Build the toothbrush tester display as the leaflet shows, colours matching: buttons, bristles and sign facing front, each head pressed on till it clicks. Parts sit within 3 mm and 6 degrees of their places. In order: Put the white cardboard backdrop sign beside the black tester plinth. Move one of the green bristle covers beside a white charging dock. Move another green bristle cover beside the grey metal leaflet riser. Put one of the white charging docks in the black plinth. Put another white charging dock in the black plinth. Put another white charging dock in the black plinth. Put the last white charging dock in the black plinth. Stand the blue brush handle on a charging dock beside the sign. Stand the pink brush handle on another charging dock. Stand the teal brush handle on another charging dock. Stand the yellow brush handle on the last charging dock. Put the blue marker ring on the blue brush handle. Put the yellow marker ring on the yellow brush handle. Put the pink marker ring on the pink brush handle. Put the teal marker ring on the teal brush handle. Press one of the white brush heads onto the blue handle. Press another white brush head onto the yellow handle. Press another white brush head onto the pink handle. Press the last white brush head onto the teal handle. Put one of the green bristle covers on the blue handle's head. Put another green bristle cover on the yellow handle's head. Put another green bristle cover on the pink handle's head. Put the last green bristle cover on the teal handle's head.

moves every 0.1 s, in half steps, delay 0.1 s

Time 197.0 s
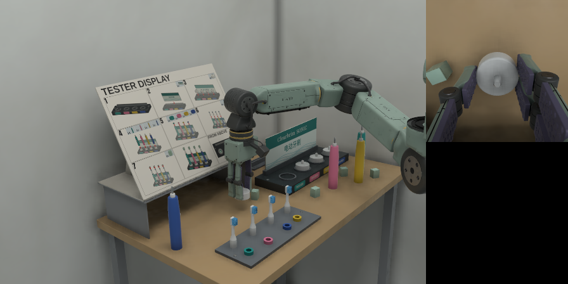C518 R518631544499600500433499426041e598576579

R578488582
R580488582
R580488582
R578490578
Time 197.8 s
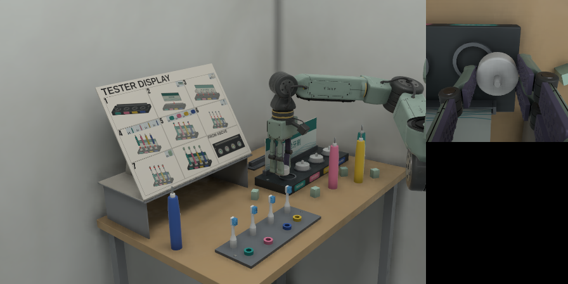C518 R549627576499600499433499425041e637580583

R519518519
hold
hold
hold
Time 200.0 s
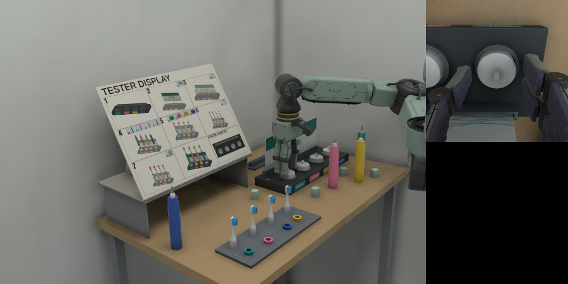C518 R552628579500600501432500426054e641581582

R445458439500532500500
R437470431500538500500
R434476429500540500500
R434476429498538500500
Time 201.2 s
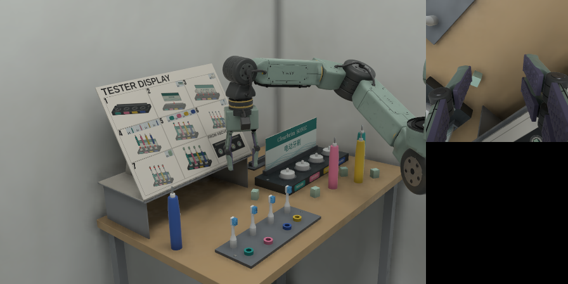C518 R514609538501600500400501494054e596564573

R436476429502538502500e420500458
R434478427500538502500
R434480429500538502500
R434476429500538502500
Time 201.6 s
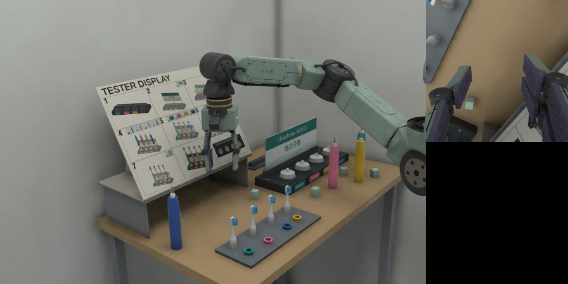C518 R501605524501600500402501521054e579562564

R436476429500538502500
R436476429500538502500
R434476427500540502500
R439480433500536502500
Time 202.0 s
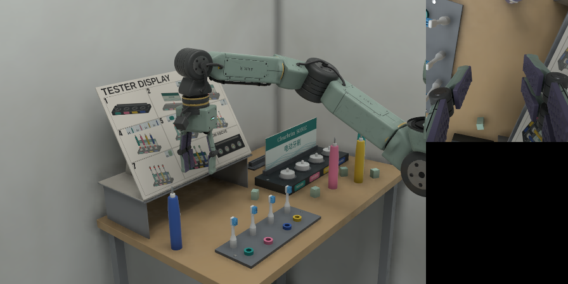C518 R487600509501600500412500547054e565559549

R441486435500534502500
R451498448500528502500
R466510466500520502500
R483516485500510502500
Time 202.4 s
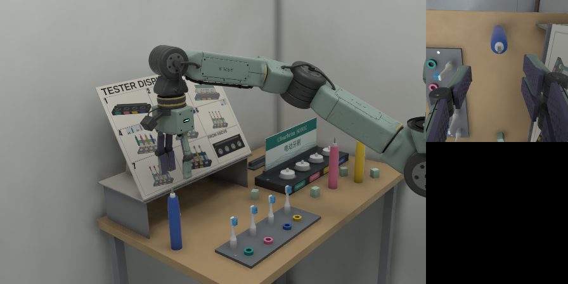C518 R475596496501600500426500567054e554559534

R494510494
hold
hold
hold
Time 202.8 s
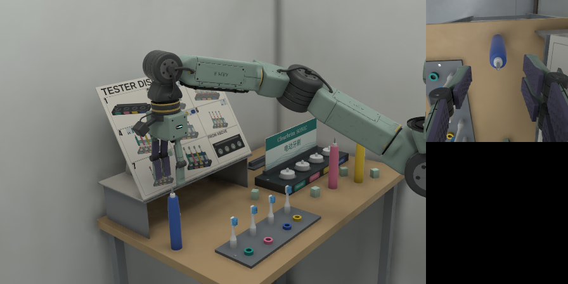C518 R473599494500600500429500571054e552560531

R500524504500500500492
R500552504
R498576504
R500582502
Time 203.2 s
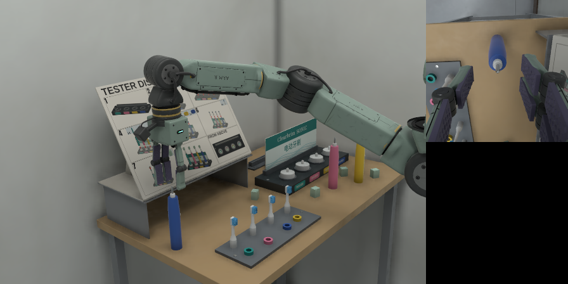C518 R473603494500600500429500570047e552561534

R500578502
R500570500
R500548500
R500532500
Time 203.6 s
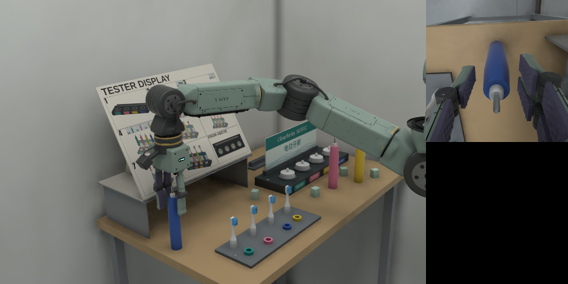C518 R473619495500600500429500570046e552568538

R500516500
hold
hold
hold
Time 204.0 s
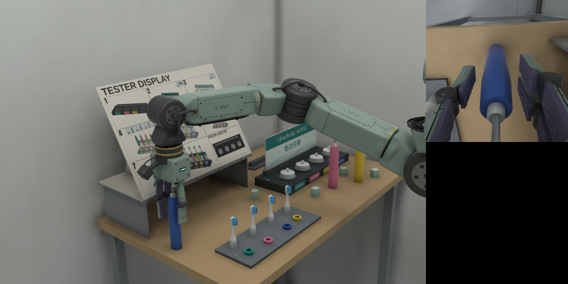C518 R473624495500600500429500570046e551570539

R500500500500500500460
R500500500500500500460
R500500500500500500460
R500500500500500500460
R500500500500500500464
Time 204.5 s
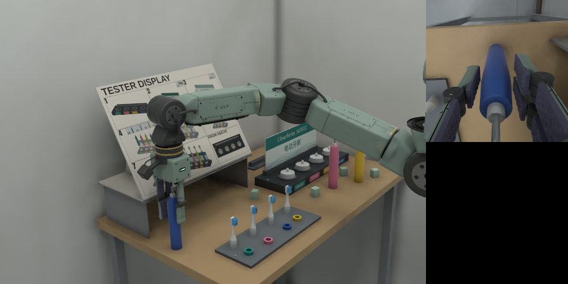C518 R473624495500600500429500570032e551570539

hold
hold
hold
R506490506500502500500
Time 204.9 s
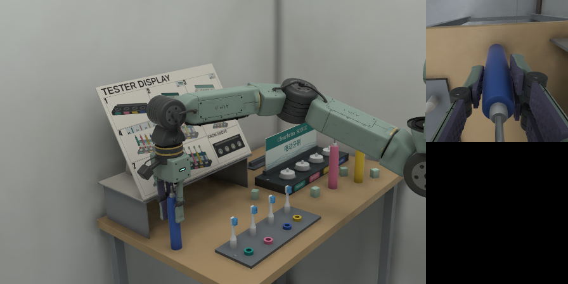C518 R473624495500600500429500571026e551570539

R515472515500506500500
R534462536500512500500e530484537
R555466563500520500500e549494566
R572476583500526500500
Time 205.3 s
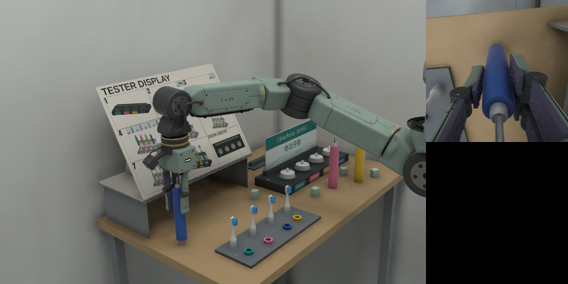C518 R478618499500600501433499575026e554567543

R578484588498528498500
R578484584498528498500e578498576
R578486586500528498500e578512574
R576486586500528498500e579508564
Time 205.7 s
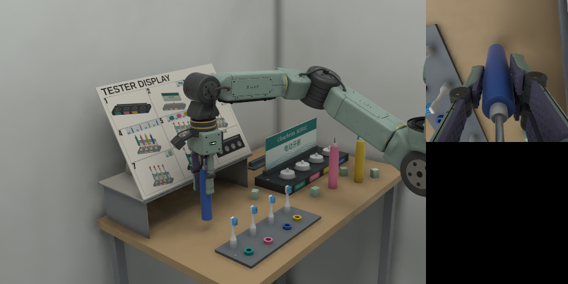C518 R496614519499600500451500587026e574567563

R578486588500528498500
R578486586500528498500
R578486586500528498500
R578486586500528498500
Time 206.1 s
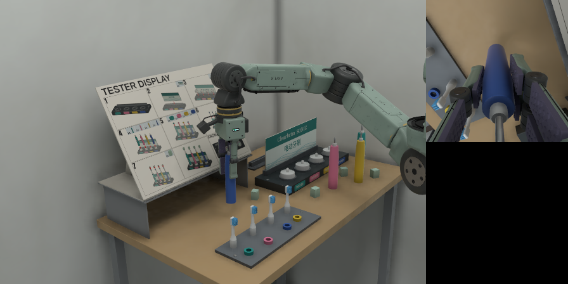C518 R510612534499600500467500594026e589566571

R578486586500528498500
R578484586500530498500
R576486584500528498500
R578486586500528498500
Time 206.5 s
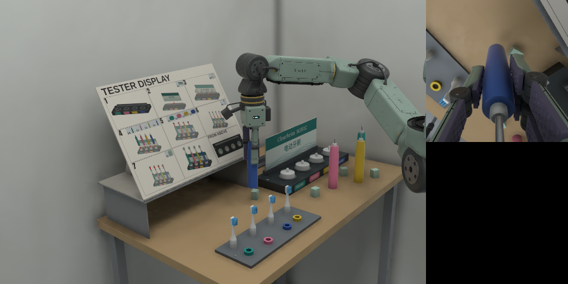C518 R526609552499600500487500599026e609565577

R578486586500528498500
R576486584500528498500
R574486584500528498500
R578486586500528500500
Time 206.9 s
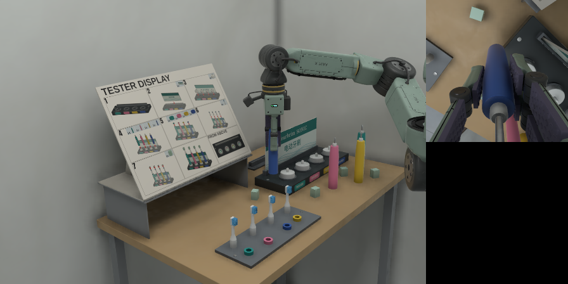C518 R542606569500600500507500600026e628565579

R578484586502528500500
R576486586502528500500
R576486586500528498500
R576486584500528498500e555492479
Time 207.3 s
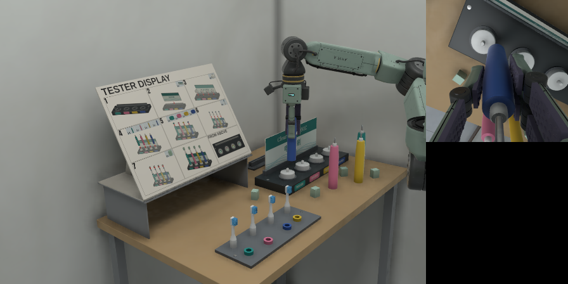C518 R558603587499600500527500596026e644566577

R578486586500528498500e551488477
R576486584502528500500
R574486584502528500500
R576488584502528500500
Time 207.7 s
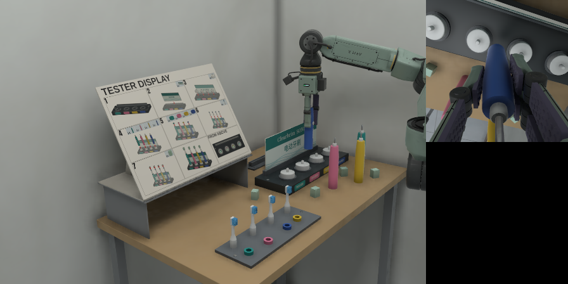C518 R574601604500600500546500589026e654565573

R578488586500528498500
R574500582500526498500
R564518573502524500500
R549534554502518500500
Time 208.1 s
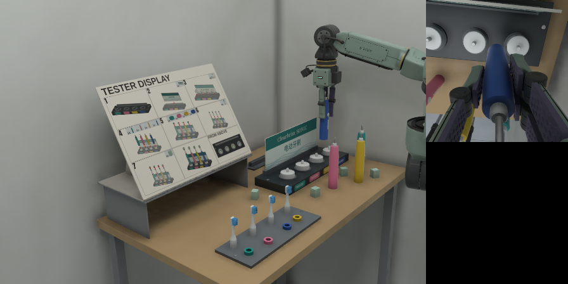C518 R590600621500600499562501579026e659565571

R527538529
R509530512
R500516502502502500500
hold
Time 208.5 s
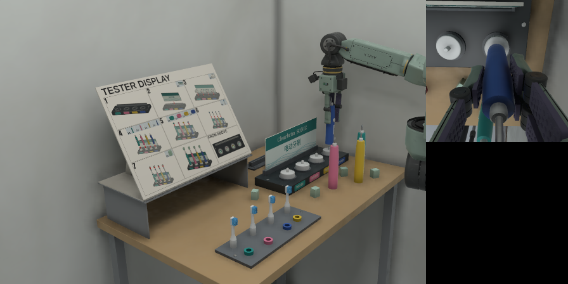C518 R595606627500600500566500575026e662569571

R500500500500500500500
hold
hold
R500504498502500498500
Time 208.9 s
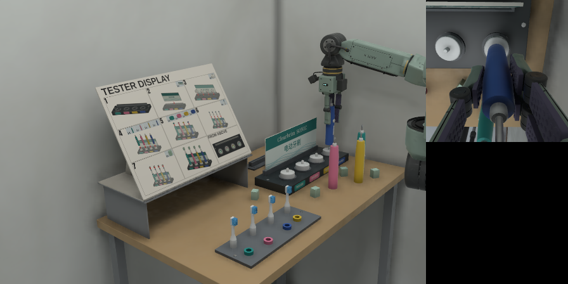C518 R595607627500600500567500574026e662569571

R500510498
R500514498
R500516500
R500516500
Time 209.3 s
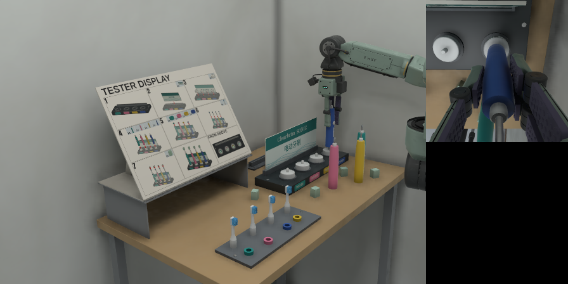C518 R595609627501600501567499574026e663570571

R500516500
R500510498
hold
hold
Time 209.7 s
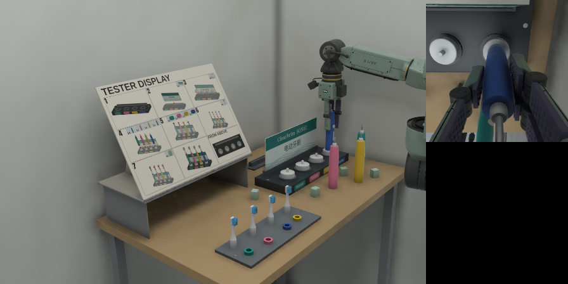C518 R595612626501600501567499574026e663571571

hold
R500500500500500498519
hold
R500500500500500500500
hold
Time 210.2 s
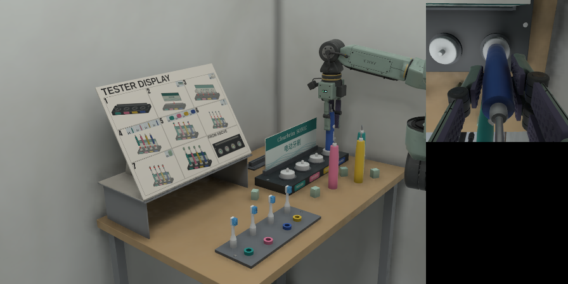C518 R595612626502600501567498574032e663571571

hold
hold
R498496500
R500480500
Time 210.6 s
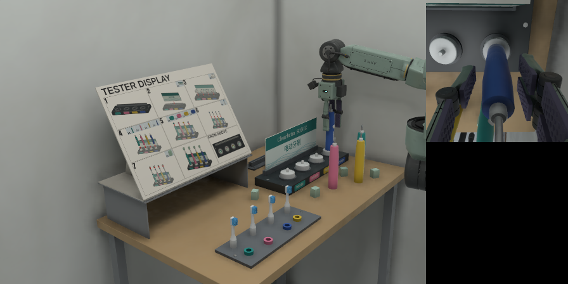C518 R595612626501600501567499574046e663571571

R500458500
R500430500
R500410500
R500404492500494500500
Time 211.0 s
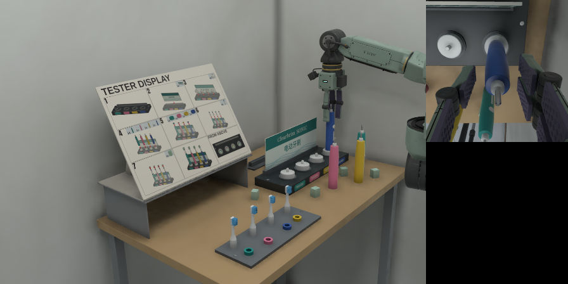C518 R595601626501600501567499574046e661567571

R497412480500488500500e480472495
R494446462500478500500e498490496
R491478448500468500500
R493500440498462498500
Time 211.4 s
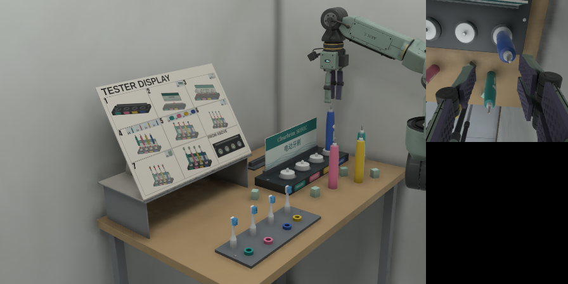C518 R594586621501600501558499581046e658561569

R491504436498460500500
R491504438498460500500
R489506436498460500500
R491506438498462500500
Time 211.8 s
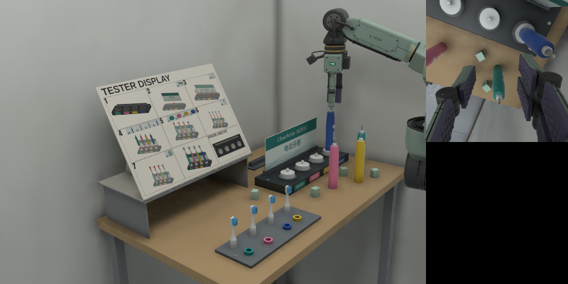C518 R592587608501600501533499594046e663563568

R491506436498462500500
R491504438498462500500e516500491
R491504438498460500500e514500491
R491506438498460500500
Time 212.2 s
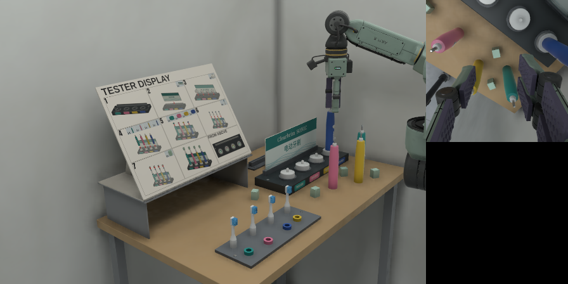C518 R590588596500600501507499600046e666564566

R489506436498460500500e510500494
R489510438498462500500e510498494
R491514438498464500500e512496491
R493526444498466500500e510506498
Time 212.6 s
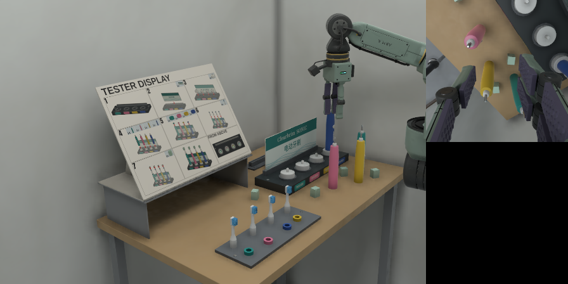C518 R588589583500600501478499598046e669564565

R492536450498468500500e508516504
R494540466498478500500
R497536484498490500500
R500522494
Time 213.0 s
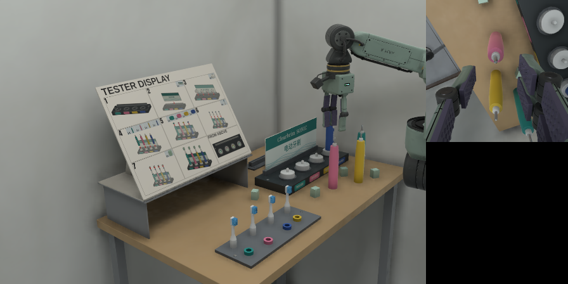C518 R587597574500600501460500592046e670566565

hold
hold
R500500502
hold
hold
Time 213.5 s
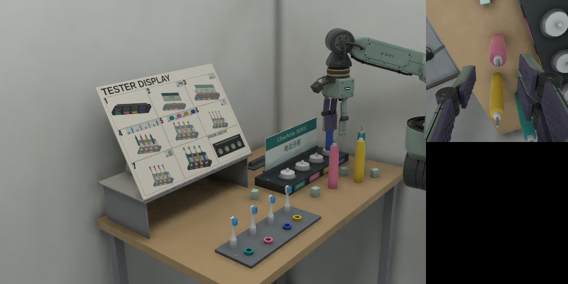C518 R587598574500600500460500592046e671568566

R498524500
R498552502
R498574502
R500580500e518518495
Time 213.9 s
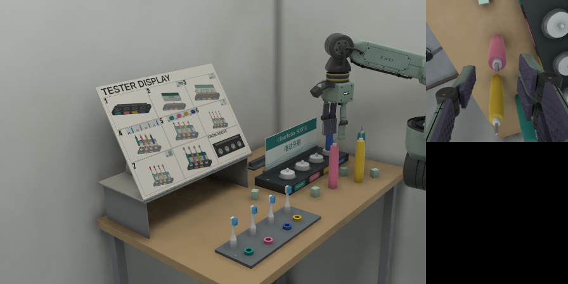C518 R586603574500600500460500592046e672571566

R500576498e519500487
R502566500e517502489
R500550500
R500534500
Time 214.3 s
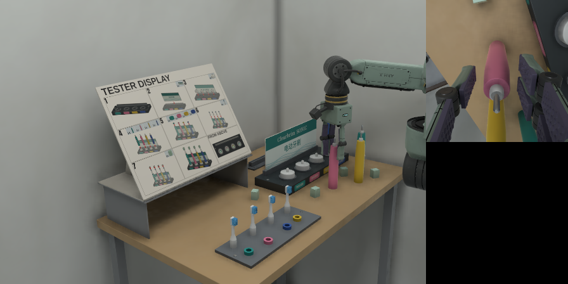C518 R586619574501600500460500592046e675573565

R500516500
hold
hold
R500500500500500500460
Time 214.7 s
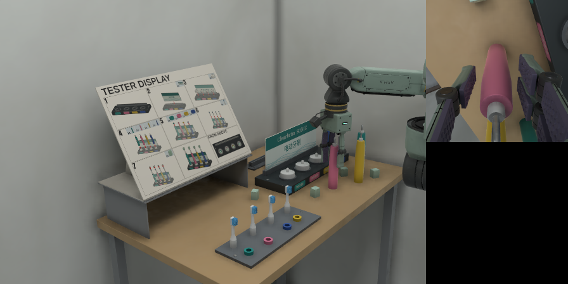C518 R586623574500600500460500592046e675575565

R500500500500500500460
R500500500500500500460
R500500500500500500460
hold
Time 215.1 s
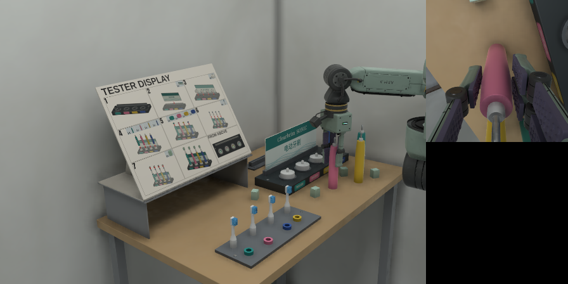C518 R586623574500600500460500592028e675575565

hold
hold
hold
R500496500
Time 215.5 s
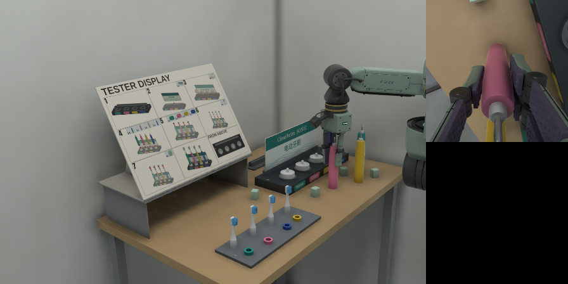C518 R586623574500600500460500592026e675575565

R496482502500506500500
R492468506500514500500
R489464513500524500500
R485470517500534500500
